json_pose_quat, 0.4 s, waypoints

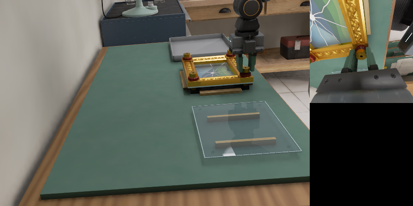R 402 133 91, 0 0 -100, -95 -30 0, 26. Base. Camera 361 1163 448, 30 -86 -42, -95 -29 -8
{"arm": {"position": [0.402, 0.133, 0.091], "rotation": [0.000, -0.806, 0.592, 0.002], "gripper": 0.026}, "base": [0.000, 0.000, 0.000]}

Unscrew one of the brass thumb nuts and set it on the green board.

{"arm": {"rotation": [0.004, -0.988, 0.153, -0.003], "gripper": 0.000}}
